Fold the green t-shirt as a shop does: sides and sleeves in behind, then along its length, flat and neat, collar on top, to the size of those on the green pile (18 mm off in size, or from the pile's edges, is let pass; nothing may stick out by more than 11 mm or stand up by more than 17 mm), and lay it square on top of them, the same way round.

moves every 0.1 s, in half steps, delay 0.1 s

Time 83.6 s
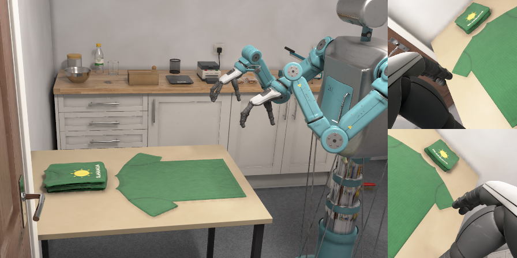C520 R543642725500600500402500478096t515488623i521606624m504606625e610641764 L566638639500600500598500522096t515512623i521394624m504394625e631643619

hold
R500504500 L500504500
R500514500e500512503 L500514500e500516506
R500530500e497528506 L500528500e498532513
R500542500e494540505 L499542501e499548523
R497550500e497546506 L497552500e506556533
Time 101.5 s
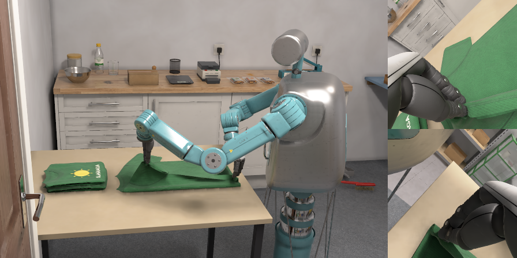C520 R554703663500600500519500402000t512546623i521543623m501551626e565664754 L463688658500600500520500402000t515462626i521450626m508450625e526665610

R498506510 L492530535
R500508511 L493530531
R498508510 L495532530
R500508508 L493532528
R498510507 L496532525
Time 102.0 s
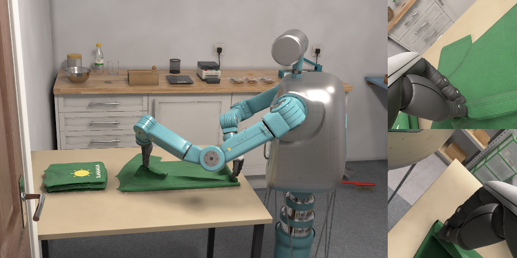C520 R554705666500600500519500402000t512546623i521543623m501551626e567665757 L461696667500600500520500402000t515462626i521450626m508450625e526665616

R498510507 L495532521
R500510506 L497532517
R500508506 L497532517
R501510504 L498532513
R500508503 L498530510
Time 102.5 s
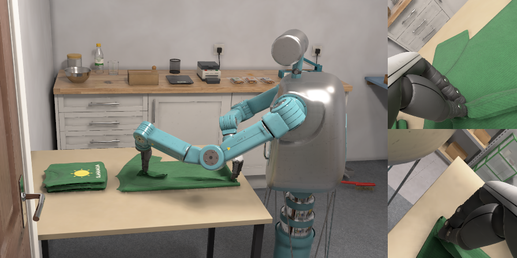C520 R554707667500600500519500402000t512546623i521543623m501551626e568666758 L460705671500600500520500402000t515462626i521450626m508450625e526666620

R500506500 L498518504
R500502500
L500500500
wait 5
L500502497
R500502497 L500504494
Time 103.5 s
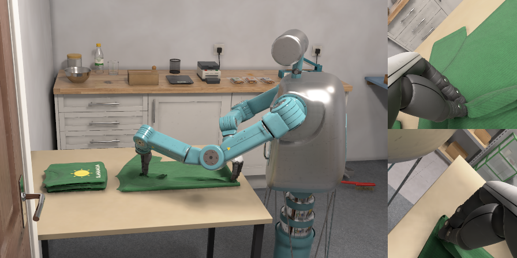C520 R554708667500600500519500402000t512546623i521543623m501551626e568666758 L460707672500600500520500402000t515462626i521450626m508450625e526667621

R500504494 L502506493
R502504493 L503506492
R503504494 L502506493
R502502496 L502506493
hold
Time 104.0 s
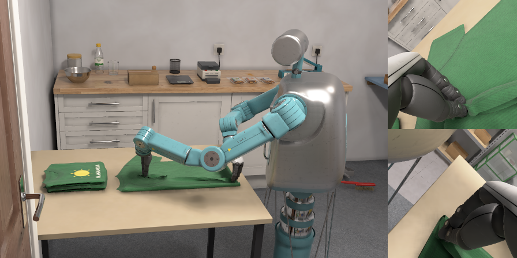C520 R554709666500600500519500402000t512546623i521543623m501551626e568666757 L460708670500600500520500402000t515462626i521450626m508450625e527668619

hold
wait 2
Rt507525487i498487493m504490494 Lt504466484i497521490m497509495
Rt505507495i500505501m503500497 L499500501t502484493i499505497m497499498
Rt503485501i501519502m501512499 Lt500506498i500488500m497486500
Rt503479502i501524502m501512499 Lt500515499i499483500m498484500
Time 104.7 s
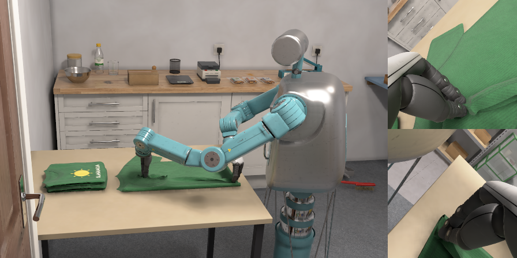C520 R554709666500600500519500402000t512547622i521546624m504554625e568666757 L460709670500600500520500402000t515461625i522448626m505449624e527667619

Rt504475503i500521502m501515500 Lt501518500i499480500m499484501
Rt502487501i499512501m501509501 Lt500511500i500489499
Rt500496500m500504501 Li500497499
Ri500502500 Li500501500
Lt500499500
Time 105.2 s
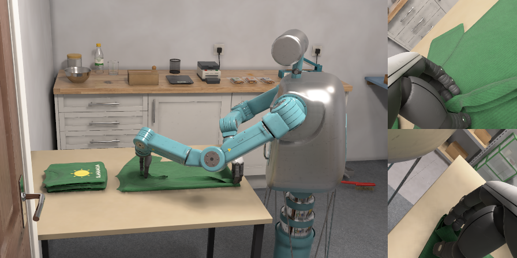C520 R554709666500600500519500402031t515524624i521569625m504570626e568666757 L460709670500600500520500402031t515476624i521430625m504430625e527668619

hold
R500502503 L501500501
R498502504 L500500503
R498500504 L500500506
R498498504 L498500507
R498500507 L498500507
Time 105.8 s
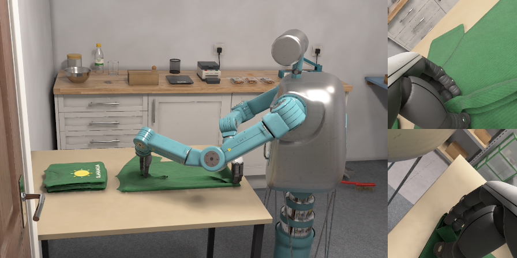C520 R554709667500600500519500402031t515524624i521569625m504570626e568666758 L460709671500600500520500402030t515475624i521431625m504430625e527667620

R500500508 L498500507
R500500508 L498500507
R498500510 L497500508
R497500511 L497500511
R497498514 L497498514
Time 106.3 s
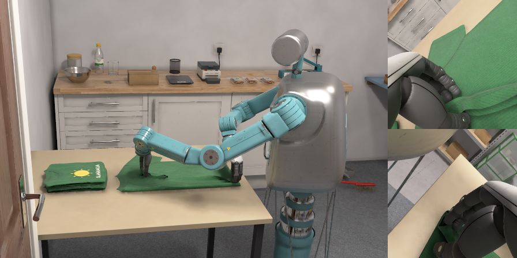C520 R553709669500600500519500402031t515524624i521569625m504570626e569666760 L460709673500600500520500402030t515475624i521431625m504430625e526666622

R497498517 L496498520
R495498521 L496498523
R495498524 L495498524
R495496524 L495496524
R496494523 L495492524
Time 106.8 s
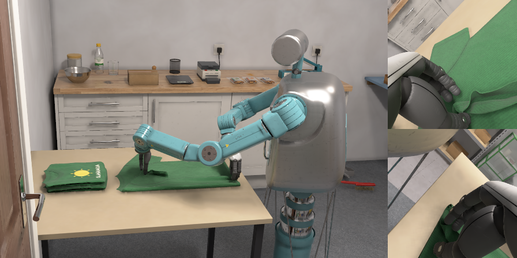C520 R552708675500600500519500402031t515524624i521569625m504570626e570665764 L459708679500600500520500402030t515475624i521431625m504430625e525664626

R495492521 L495492521
R495488518 L495488518
R495484518 L496484520
R497476517 L497476517
R497470517 L497470517
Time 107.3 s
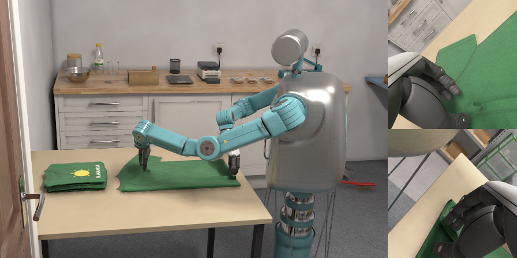C520 R551704680500600500519500402031t515524624i521569625m504570626e571663768 L458704684500600500520500402030t515475624i521431625m504430625e523660630

R497468517e492476515 L497468514
R497464517e492474515 L495464515
R498470510 L498470513
R498484504 L500484506
hold
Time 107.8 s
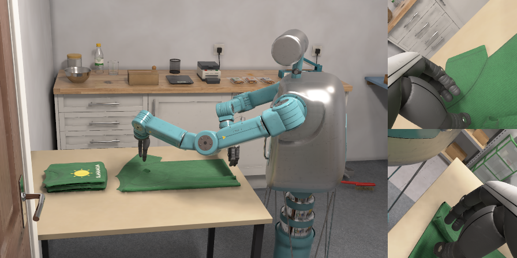C520 R551697683500600500519500402031t515524624i521569625m504570626e570658771 L457697687500600500520500402030t515475624i521431625m504430625e522657632

L500500500
hold
R501502499 L500500500
R506504483
R510508466 L500498497
R510512461 L502496496
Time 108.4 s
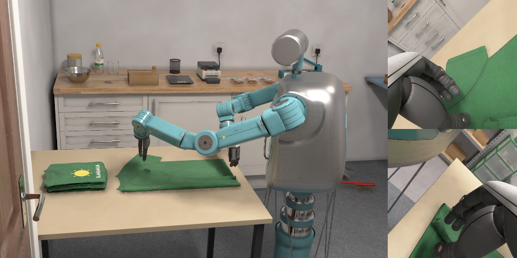C520 R552698680500600500519500402031t515524624i521569625m504570626e569659769 L457697687500600500520500402030t515475624i521431625m504430625e522657632

R510514464 L503496494
R508516471 L504496496
R508516476 L504494496
R505518482 L503494494
R502520487 L503494494
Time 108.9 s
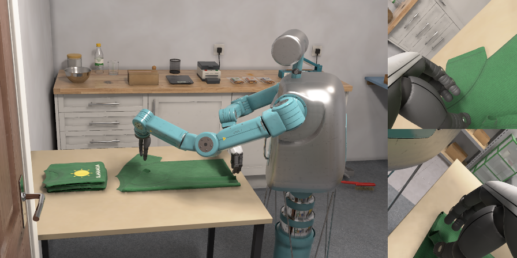C520 R553702672500600500519500402031t515524624i521569625m504570626e567662763 L458695686500600500520500402030t515475624i521431625m504430625e522658630

R502524493 L503496494
R503528494 L505496493
R502526496 L505494493
R500522497 L505492493
R499518501 L503492494
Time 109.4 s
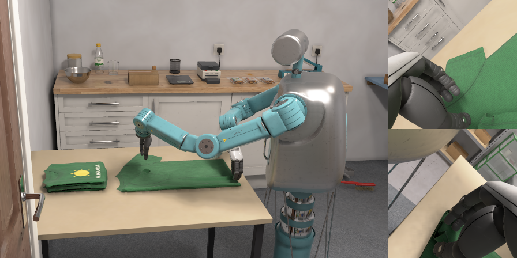C520 R554708671500600500519500402031t515524624i521569625m504570626e569665761 L459694684500600500520500402030t515475624i521431625m504430625e523660628

R498512507 L505494493
R498506513 L505494493
R497504517 L503492492
R497502517 L503494492
R495502518 L505494493
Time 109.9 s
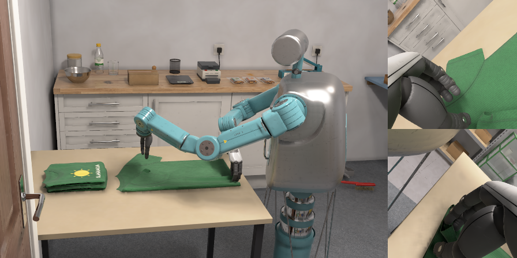C520 R553710674500600500519500402031t515524624i521570625m504570626e570665764 L460692682500600500520500402030t515475624i521431625m504430625e523660627

R496500520 L505494493
R496500520 L505492493
R495500521 L505492493
R495502521 L505492493
R495500521 L505494493
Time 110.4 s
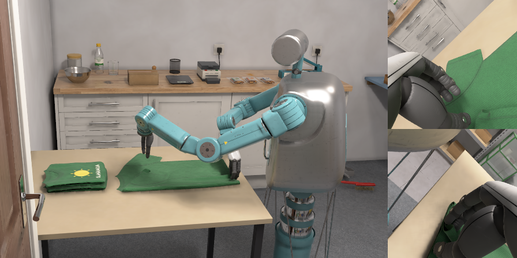C520 R552710679500600500519500402031t515524624i521570625m504570626e572665768 L461690680500600500520500402030t515475624i521431625m504430625e523661625

R495500521 L505494493
R495500521 L505494493
R496500520 L505494493
R495500518 L503494494
R497498517 L503494494
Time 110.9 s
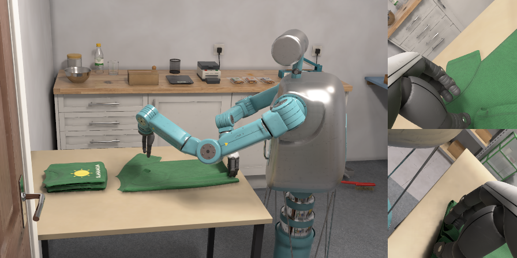C520 R551710684500600500519500402031t515524624i521570625m504570626e574664771 L462689678500600500520500402030t515475624i521431625m504430625e524662623

R497488514 L503494494
R497476514 L503496494
R495466513 L502496496
R494458511 L503496497
R494452511 L503496497
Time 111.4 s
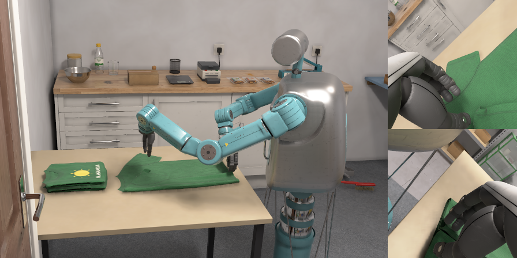C520 R550704688500600500519500402031t515524624i521570625m504570626e574660774 L463687677500600500520500402030t515475624i521431625m504430625e524662622

R495452510 L502496496
R497470506
hold
R500498500 L500500500
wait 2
R504506480507498502500
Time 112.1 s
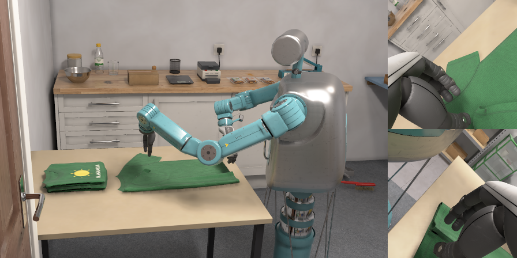C520 R549697689500600500519500402031t515524624i521570625m504570626e572657776 L463687677500600500520500402030t515475624i521431625m504430625e524663622

R504510461511500503500
R508512452514500503500
R507514455514500503500
R506514462514500503500
R506514468514500503500e473490457
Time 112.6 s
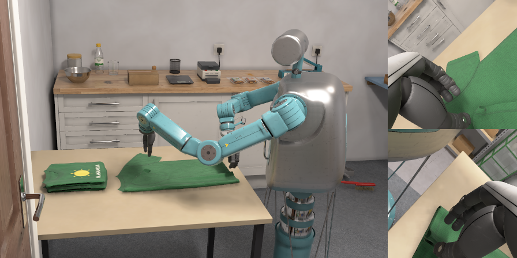C520 R551700680498599510520511403031t515524624i521570625m504570626e565657764 L463687677500600500520500402030t515475624i521431625m504430625e524663622

R505514473514500503500
R502516479514500503500
R502518487
R500520494504500502500
R502520496
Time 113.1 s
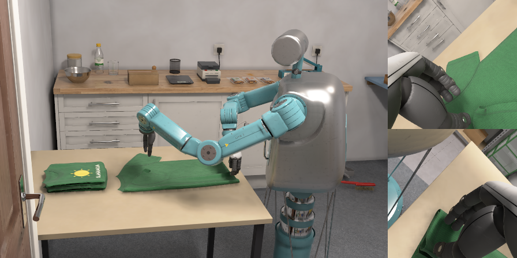C520 R551704675496598521519521404031t515524624i521570625m504570626e561656757 L463687677500600500520500402030t515475624i521431625m504430625e524663622

R501522499
R501524499
R500520500
R499512499
R500506497
